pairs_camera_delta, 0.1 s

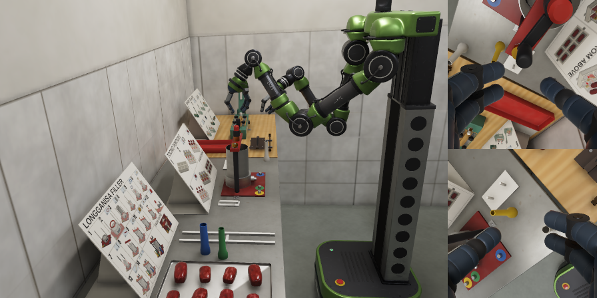R 216 -203 1882, -45 82 35, 64 3 76, 39, tips 0 -28 145, 12 28 146, -12 28 147. L 63 -180 1639, 2 85 53, -94 20 -29, 32, tips 0 25 146, 12 -24 147, -12 -24 147. Base. Camera 1567, -5 -93 -36

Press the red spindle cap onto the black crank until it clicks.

R: grip=+1 thumb thumb_x=+0 thumb_y=+0 thumb_z=+0 index index_x=+0 index_y=+0 index_z=+0 middle middle_x=+0 middle_y=+0 middle_z=+0 | L: position x=-1 y=+7 z=+5 rotation rx=-9.7 ry=+10.7 rz=+3.3 grip=-1 thumb thumb_x=+0 thumb_y=+0 thumb_z=+0 index index_x=+0 index_y=+0 index_z=+0 middle middle_x=+0 middle_y=+0 middle_z=+0 | base forward=+0 left=+0 turn_left=+0.0
